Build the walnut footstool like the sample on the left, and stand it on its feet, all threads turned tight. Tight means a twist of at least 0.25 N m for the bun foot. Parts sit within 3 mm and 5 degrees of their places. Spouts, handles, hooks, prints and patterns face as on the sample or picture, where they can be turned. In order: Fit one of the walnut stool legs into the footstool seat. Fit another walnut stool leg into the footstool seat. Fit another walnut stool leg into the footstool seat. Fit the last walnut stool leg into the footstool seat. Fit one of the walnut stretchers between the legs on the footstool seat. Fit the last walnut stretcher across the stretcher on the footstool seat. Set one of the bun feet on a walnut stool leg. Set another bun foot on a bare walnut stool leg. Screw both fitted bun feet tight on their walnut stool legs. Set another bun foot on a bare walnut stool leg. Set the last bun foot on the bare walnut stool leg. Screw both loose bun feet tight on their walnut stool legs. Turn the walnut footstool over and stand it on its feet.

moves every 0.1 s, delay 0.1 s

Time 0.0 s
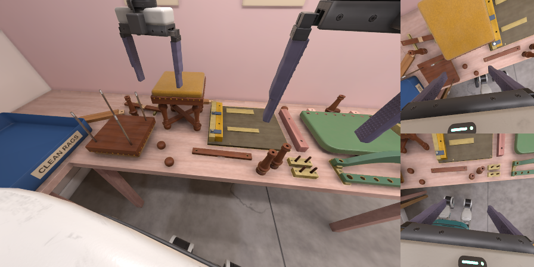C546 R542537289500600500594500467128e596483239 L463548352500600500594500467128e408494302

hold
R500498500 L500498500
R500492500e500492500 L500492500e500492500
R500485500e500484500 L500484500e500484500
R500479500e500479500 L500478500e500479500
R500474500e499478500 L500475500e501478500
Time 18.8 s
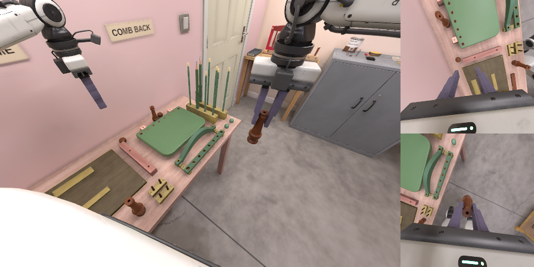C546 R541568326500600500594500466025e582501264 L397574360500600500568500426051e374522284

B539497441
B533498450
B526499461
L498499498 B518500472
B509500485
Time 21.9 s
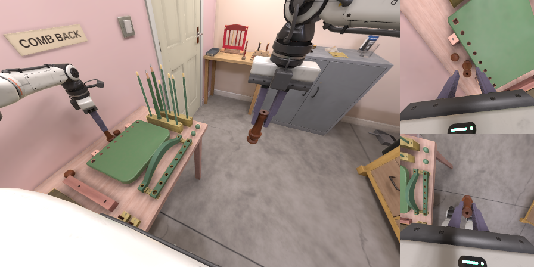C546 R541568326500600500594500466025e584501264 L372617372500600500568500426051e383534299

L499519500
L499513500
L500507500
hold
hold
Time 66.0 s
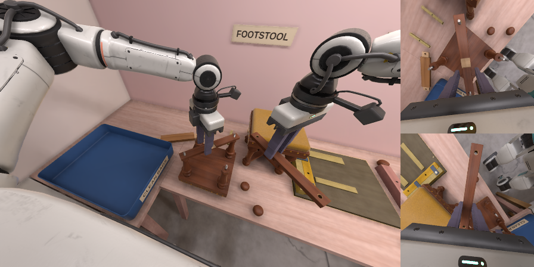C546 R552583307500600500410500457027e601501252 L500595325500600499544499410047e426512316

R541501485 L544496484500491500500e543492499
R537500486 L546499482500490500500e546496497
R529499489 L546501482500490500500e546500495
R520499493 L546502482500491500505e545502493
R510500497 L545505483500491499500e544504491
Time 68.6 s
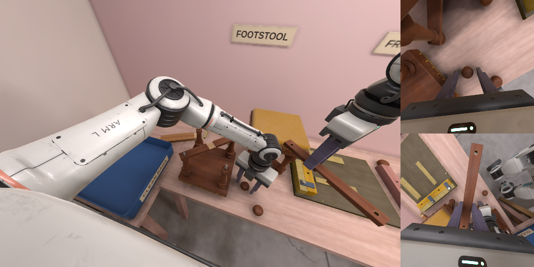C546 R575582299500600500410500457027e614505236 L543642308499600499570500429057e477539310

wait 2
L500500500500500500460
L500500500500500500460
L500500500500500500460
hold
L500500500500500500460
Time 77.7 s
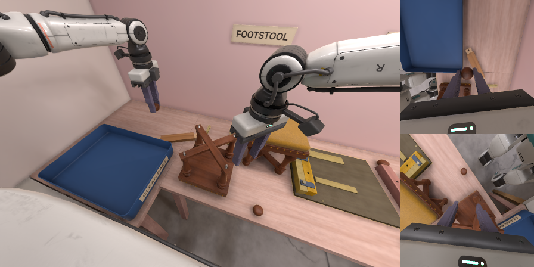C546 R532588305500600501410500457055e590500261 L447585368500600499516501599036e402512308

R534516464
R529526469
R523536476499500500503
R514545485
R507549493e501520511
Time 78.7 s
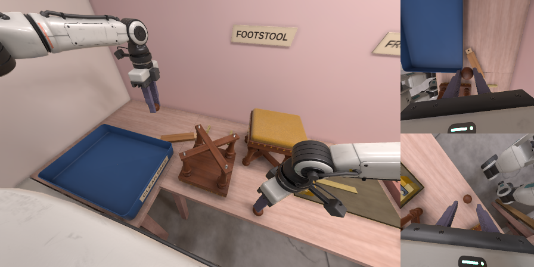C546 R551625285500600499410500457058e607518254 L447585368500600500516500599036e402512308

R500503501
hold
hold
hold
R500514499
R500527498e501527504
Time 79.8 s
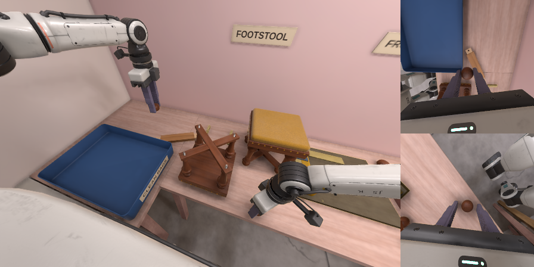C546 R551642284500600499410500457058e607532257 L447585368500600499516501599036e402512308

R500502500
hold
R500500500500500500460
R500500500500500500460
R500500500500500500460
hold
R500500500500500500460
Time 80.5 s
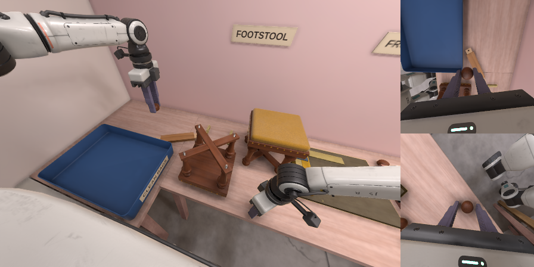C546 R551643284500600500410500457041e606533258 L447585368500600499516501599036e402512308

R500500500500500500490
R500500500500500500490
R500500500500500500490
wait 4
R500486500500495500500 L513498495
R500471500500488500500 L527495490e511492503
R500460501500483500500 L537492487e518489505
R499454501500479500500 L543491484e520490505
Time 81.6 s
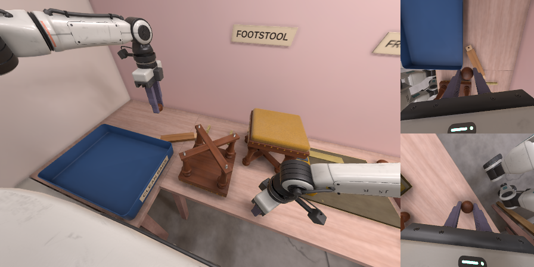C546 R551637284500600500414500449035e608529256 L453584366500600500516500599036e405510309

R495453503500473500500 L546491483e524491506
R491456505500467500500 L547490482e526490505
R487465508499463499500 L548490483e528491505
R484473510499461499500 L547492483e529492504
R483478511500461500500 L539501486
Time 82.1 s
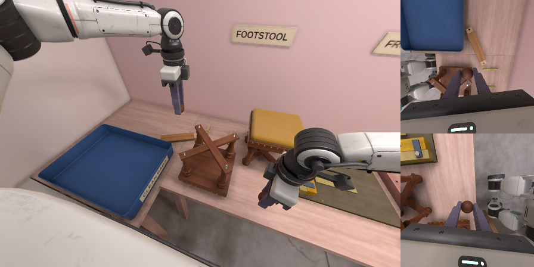C546 R547614287500600500453500412035e607516254 L478579357500600500516500599036e418505312

R483480512500461501500 L530509489
R483480512500460500500 L517516494
R483480511500460500500 L506518498
R482480511500461500500e487494509 L500512500
R482481511500461500500e487494509
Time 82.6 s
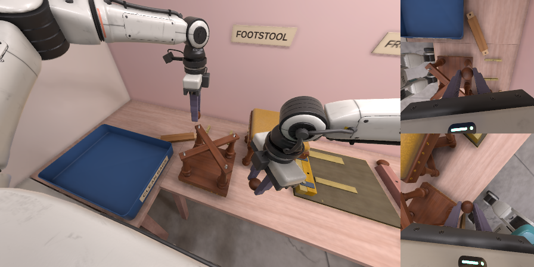C546 R538602293500600500526500403035e601513258 L491584352500600499516501599036e428506314

R483480511500461500500e487496509
R483480511500461500500e488498509
R483480512500460500500e487498509
R483481511500460500500e486499509
R483481511501461500500e486499509
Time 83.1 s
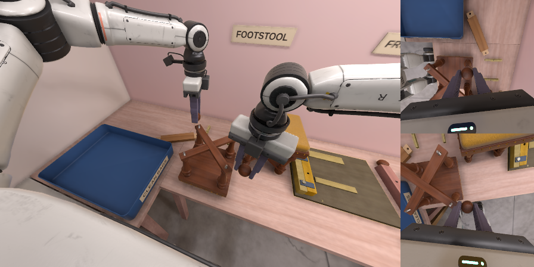C546 R528591299500600500585499447035e593511264 L491585352500600499516501599036e427507314

R483480511500461500500e485499509
R483480511500461500500e484499509
R483482511500462500500e485500508
R485492510501466500500e486503508
R488503508500473500500e488506508
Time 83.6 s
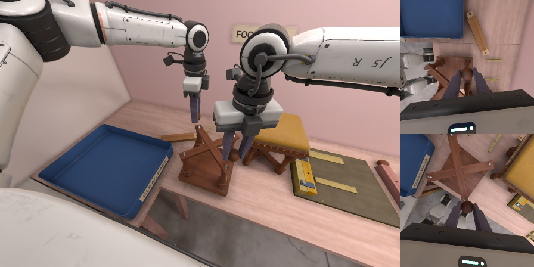C546 R518580305500600500598500518035e584510269 L491585352500600499516501599036e427507314

R494512505500485500500
R498516501 L500500500
R500511499
R500503500
R500501500500500500500
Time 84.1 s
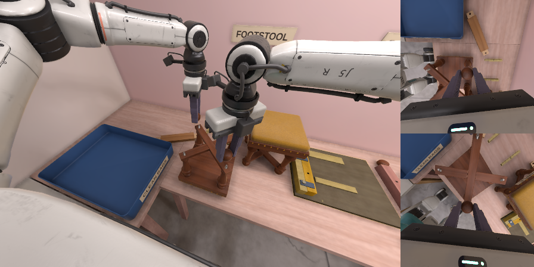C546 R515585307500600500590500543035e581514271 L491585352500600499516501599036e427507314

hold
hold
hold
hold
R503506495 L505507499
R505513491 L510514499
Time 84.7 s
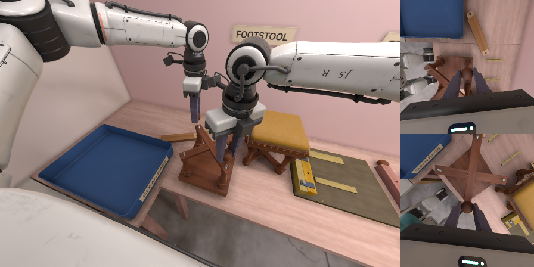C546 R515585307500600500590500543035e581514272 L491585352500600499516501599036e427507314

R505514493 L509514499
R502511497 L505511500
R500509499 L501509500
R500508500 L499509500
R500509500 L499509500e502501501
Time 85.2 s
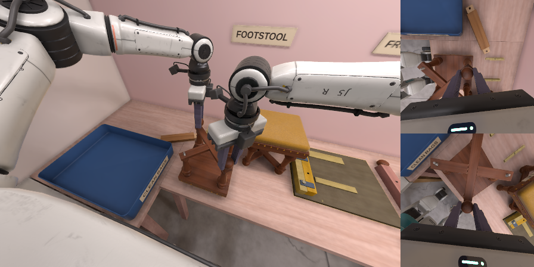C546 R517592304500600500590500543035e584517271 L494592352500600499516501599036e430510316

R500509500 L500509500
R500506500 L500506500
L500502500
hold
hold
R500501500500521500500 L500501500500521500500
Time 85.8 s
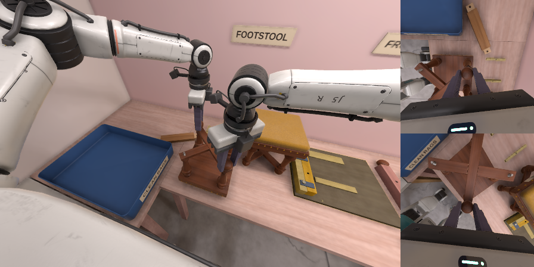C546 R517595304500600500591500543035e584518272 L494595352500600499516501599036e431510316

R500501500500542500500 L500501501500543500500
R500501500499549500500e498492499 L500501501500551500500e498505501
R500501500500550500500 L500501501500551500500
R500501500500550500500 L501501501500551500500
R500501500500550500500 L501501501500551500500
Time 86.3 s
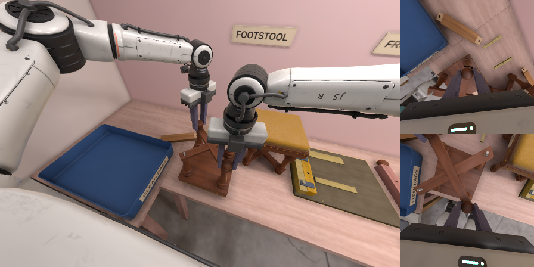C546 R517595304501600500597500476035e583515271 L494595352500600500576501565036e430513317

R500501500500549500500e498490498 L501501501500551499500e499505501
R500501500500549501500 L501501501500551499500
R500501500500550500500 L502501501500551500500
R500501500500550500500 L502501501500551500500e500507502
R500501500500550501500 L502501501499551499500
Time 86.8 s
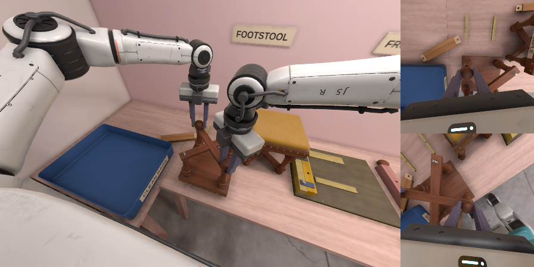C546 R517594304501600500537500407035e582511270 L494595352499600500597500474036e429517318

R500501500500550501500e496489497 L502501501499551499500e500504501
R500501500500550500500 L502501500500551499500
R500501500500550500500 L502501500500551499500
R500501500500550500500 L502501500499551499500e500504501
R500501500500549500500 L502501500499551499500
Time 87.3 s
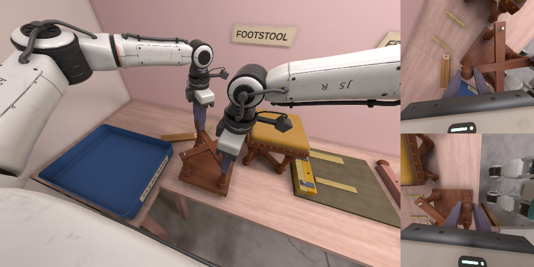C546 R517594304500600500446500416035e579505269 L494595352499600500533500406036e428519319

R500501500500549500500 L502501499499551499500
R500501500500550500500e491486496 L502501499499551499500e500504501
R500501500500550500500 L502501499499552499500
R500501500500550500500 L502501499499552500500
R500501500500550500500 L502501498499551500500e501504501
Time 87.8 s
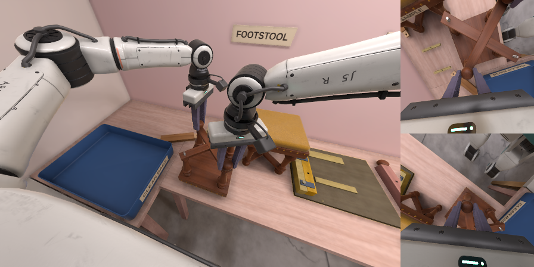C546 R517595304500600500400500494035e575498267 L494595352500600500441500419036e427521319

R500501500500549500500 L501501498499551500500
R500501500500549500500 L501501498499551500500
R500501500500550500500 L501501498499551500500e501503501
R501501500500550500500 L500501498499551500500
R501501500500550500500 L500501498499551500500
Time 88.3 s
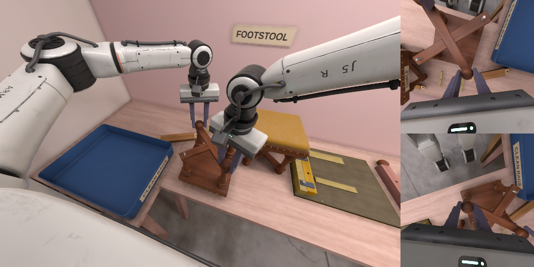C546 R517595304500600500444500583035e568490264 L494595352500600500401500512036e427524319

R501501500500550500500e481486493 L500501498499552501500e502502500
R501501500500546500500 L500501499499548501500
R501501500500528500500 L500501499499530501500
R501501500500510500500
hold
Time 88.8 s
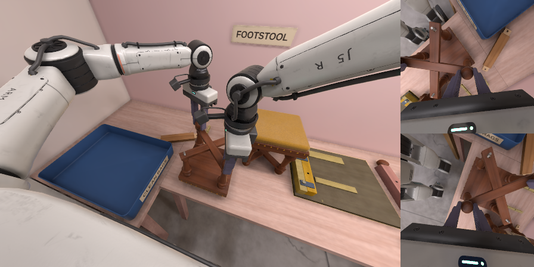C546 R517595304500600500513500599035e562485261 L495595352500600500435500576036e427525319

hold
R500500500500500500500
hold
hold
L500501499500500500500
R500500500500500500511 L500501499500500500511
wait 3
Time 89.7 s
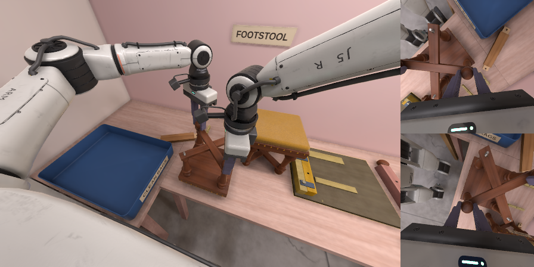C546 R517595304500600500515500599035e561485261 L494595352500600500436500577036e427525319

hold
hold
R500500500500498500500 L500499500500498500500
R500501500500481500500 L500499500500482500500
R500501500500461500500 L500500500500461500500
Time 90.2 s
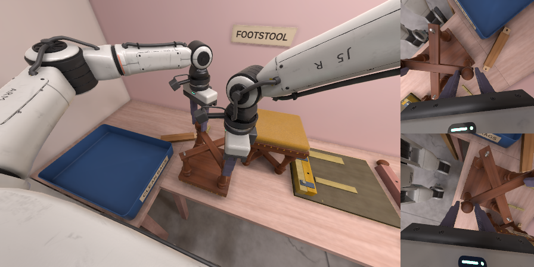C546 R517595304500600500514500599046e561485261 L494595352500600500435500576047e427525319

R501501500500451500500 L500501501500449500500e501497500
R501500500500449500500 L500500501500446500500
R500500500500449500500 L500499500500446500500
R500500500501449500500 L500500499500446501500e501495499
R500500500501449500500 L500501500500446501500
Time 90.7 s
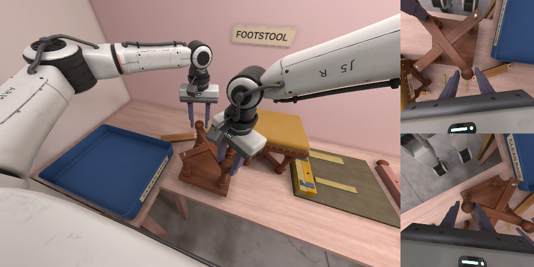C546 R517595304500600500433500575046e570492265 L494595352500600500400500497047e427525319

R500500500500449500500 L501499500500446500500
R500500500500449500500 L500500500500446500500e500495499
R499500500500449500500 L499500500500446500500
R500500500500449500500 L500500500500446500500
R500501500500449500500e506511503 L500500500500446500500e502495499
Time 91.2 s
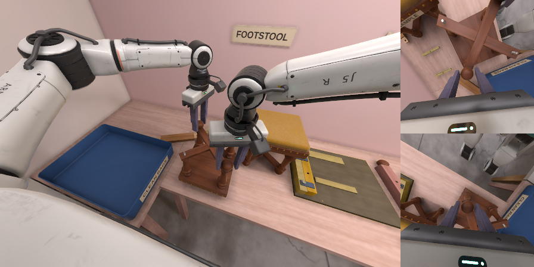C546 R517595304500600500401500487046e576500267 L494595352500600499451500413047e427522319

R500501500500448500500 L500500500500447501500
R500500500500448500500 L500499500500447500500
R500499501500449500500 L500500500500446500500e500495499
R500500500500449500500 L500500500500446500500
R500500500500449500500 L500500500500446500500
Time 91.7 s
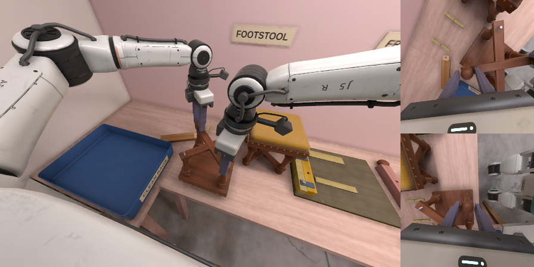C546 R517595304500600500456500410046e580506269 L494595352500600500549500413047e427520318

R500500500500449500500e503508502 L501500500500446500500e503494499
R500500500500449500500 L500500500500446500500
R500500500500448500500 L500500500500446500500
R500501500500448500500 L500500500499446500500e503494499
R500500500500449500500 L500500500500447500500
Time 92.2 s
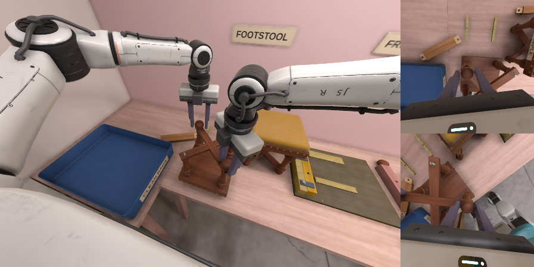C546 R517595304500600500549500413046e582512271 L494595352500600500600500497047e428517318

R500500499500449500500 L500500500500447501500
R500500500500449500500e501506501 L500500500500446500500e503493499
R500500500500449500500 L500500501500446500500
R500500500500449500500 L500499500500446500500
R500500500500449500500 L500500500500446500500e503492498
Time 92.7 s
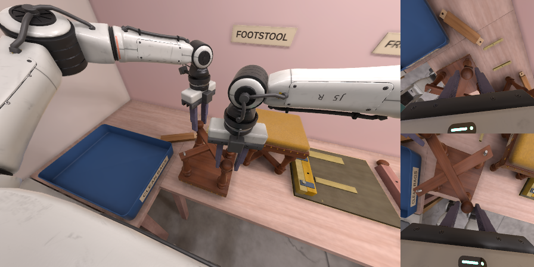C546 R517595304500600500600500492046e584517271 L495595352500600499555501583047e430514317

R500500500500450500460 L501500500500448500460
R500500500501466500460 L500500500500465500460
R500500500501486500460 L499500500500486500460
L500500500500497500460
R500500500500500500460 L500500500500500500490
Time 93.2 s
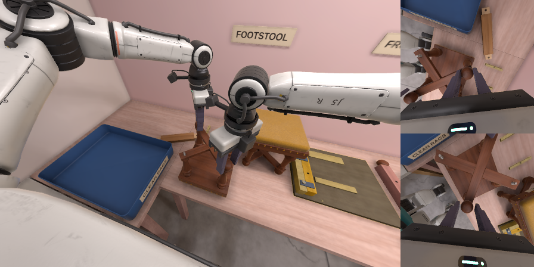C546 R517595304500600500581500558041e584520272 L495595352500600499486501599036e431511316

L500500500500501500490
R500500500500502500500 L500500500500502500490
R500500500500519500500 L500500500500519500500
R500500500500541500500e497492499 L500500500500540500500e498504501
R500500500499552500500 L500500500500551500500
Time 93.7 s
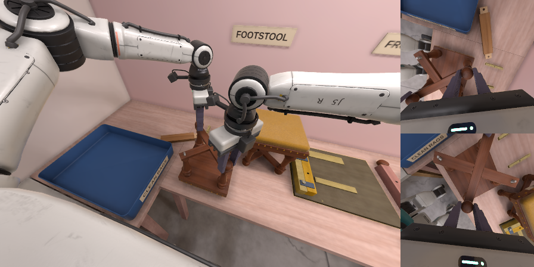C546 R517595304500600500588500548036e584520272 L495595352500600499497501600036e430512317

R500500500499554500500 L500500500500554500500
R500500500500554500500 L500500500500555500500e497505501
R500500500500555500500 L500500500500555499500
R500500500500555500500e497489498 L500500500500555499500
R500500500500554500500 L500500500500555500500
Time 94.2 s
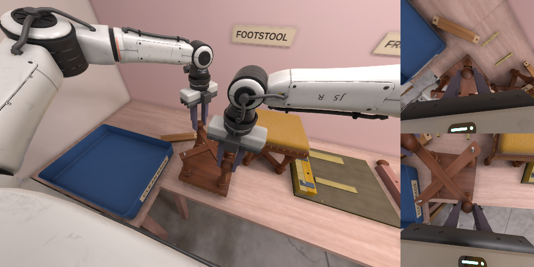C546 R517595304500600500587500451036e583515271 L495595352500600499583501556036e429515318

R500500500500554500500 L501500500500554500500e500504501
R501500500500555500500 L501500500500554499500
R501500500500555500500e496488497 L501500500499555499500
R500500500500555500500 L501500500499555500500
R500500500500554500500 L501500500500555499500e499503501
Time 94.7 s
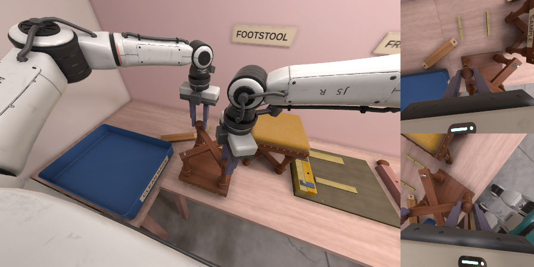C546 R517595304500600500502500400036e581509270 L494595352499600500590500457036e428518318

R500500500500554500500 L501500500500554499500
R500500500500555500500 L501500500499554499500
R500500500500555500500 L501500500499555499500e499505501
R500500500500554500500 L501500500499555499500
R500500499500554500500e491484495 L501500500499555499500
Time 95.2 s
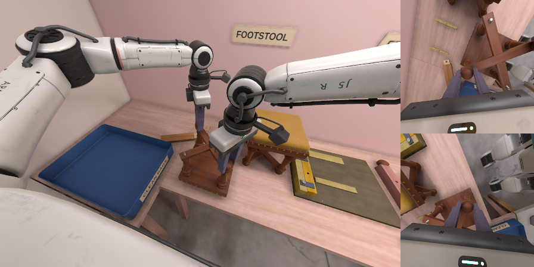C546 R517595304500600500415500447036e578503269 L494595352499600500509500400036e428521319

R500500499500555500500 L501500499499555500500
R500500499500555500500 L501500499499554500500e500502500
R500500500500555500500 L501500499499554500500
R500500500500554500500 L500500499499555500500
R500500500500554500500 L500500499499555500500e501503501
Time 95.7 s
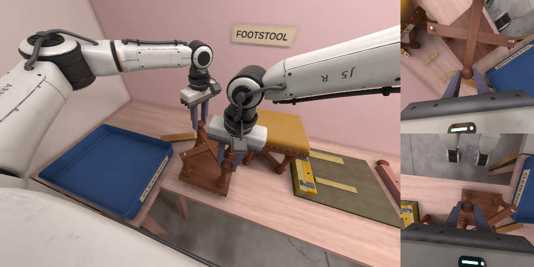C546 R517595304500600500411500546036e573495266 L495595352500600501419500441036e427523319

R500500500500555500500 L500500499499555500500
R500500500500555500500 L500500499499554500500
R500500500500554500500 L500500499499554501500e501502500
R500500500500554500500 L499500499499555501500
R500500500500553500500 L499500499499554500500
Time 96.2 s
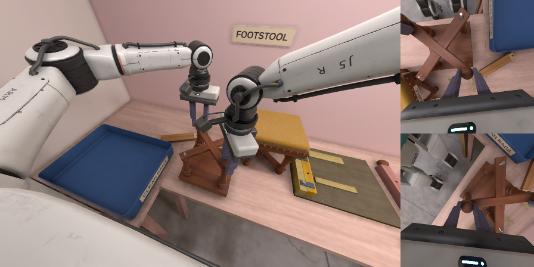C546 R517595304500600500494500600036e565488263 L495595352500600500408500540036e427525319

R500500500500536500500 L499500499500536500500
R500500500500514500500 L499500499500514500500
hold
hold
R500500501500500500511 L499500499500500501511
